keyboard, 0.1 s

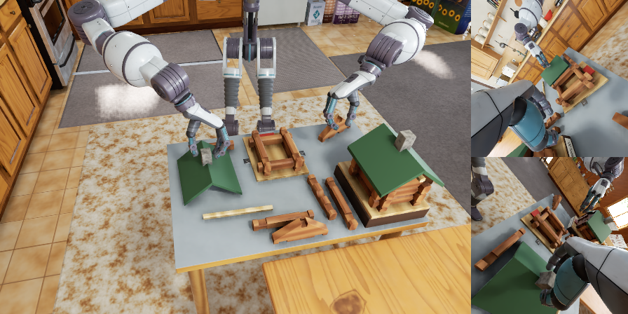R -96 701 754, -9 94 -33, 97 16 18, 46, tips 21 25 153, 30 91 155, 5 91 155. L 349 650 839, 4 94 -34, 95 6 29, 36, tips 21 -30 153, 29 -86 154, 5 -86 154. Base. Camera 823, 0 69 72, 100 0 0

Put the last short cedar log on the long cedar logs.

-
